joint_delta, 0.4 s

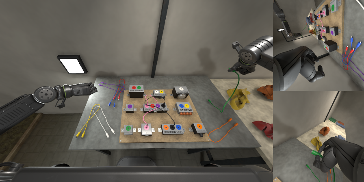R joints 119 74 -117 91 58 -81 107, 542 -536 296, 30 4 -95, 13 -99 0, 0, tips 15 30 89, 15 49 91, 5 37 53, -9 36 47, -18 35 43. L joints -1 76 -9 120 109 -29 -112, 491 260 217, 86 -13 -50, 15 99 1, 6, tips 15 -26 90, 15 -53 91, 5 -37 62, -8 -34 55, -18 -33 50. Torso joints 819. Base. Head 0 50. Camera 130 -1 620, 64 0 -77, 0 -100 0

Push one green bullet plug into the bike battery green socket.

R732430366426654493210499t502515492i503487492m500500500r500499501l500500500 L500499500500499500500501t500501500i499499500m500500500r500500500l500500500 E499500
